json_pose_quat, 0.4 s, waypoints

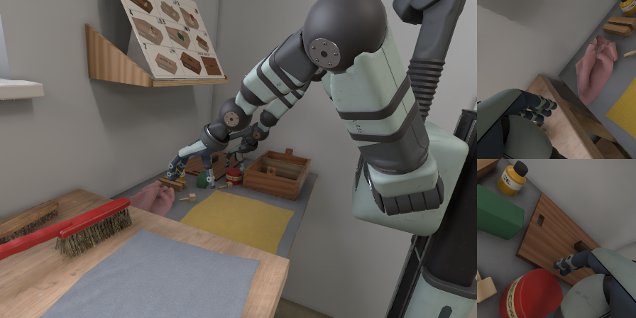R 562 -232 862, -1 -1 -100, 92 -38 0, 80, tips 13 -7 104, 20 86 106, 6 87 105, -8 34 55. L 496 204 986, 0 0 -100, -100 0 0, 81, tips 13 10 103, 18 -89 104, 3 -89 105, -11 -90 102. Base. Camera 188 735 1259, 33 -89 -32, -92 -38 10
{"right": {"position": [0.562, -0.232, 0.862], "rotation": [0.001, 0.831, 0.556, -0.005], "gripper": 0.080, "thumb": [0.013, -0.007, 0.104], "index": [0.020, 0.086, 0.106], "middle": [0.006, 0.087, 0.105], "ring": [-0.008, 0.034, 0.055]}, "left": {"position": [0.496, 0.204, 0.986], "rotation": [0.001, 0.707, -0.707, 0.000], "gripper": 0.081, "thumb": [0.013, 0.010, 0.103], "index": [0.018, -0.089, 0.104], "middle": [0.003, -0.089, 0.105], "ring": [-0.011, -0.090, 0.102]}, "base": [0.000, 0.000, 0.000]}

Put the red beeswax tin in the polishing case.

{"right": {"position": [0.561, -0.232, 0.850], "rotation": [0.000, 0.831, 0.556, -0.005], "thumb": [0.013, -0.010, 0.103], "index": [0.020, 0.087, 0.106]}, "left": {"position": [0.496, 0.203, 0.986]}, "base": [0.000, 0.000, -0.001]}
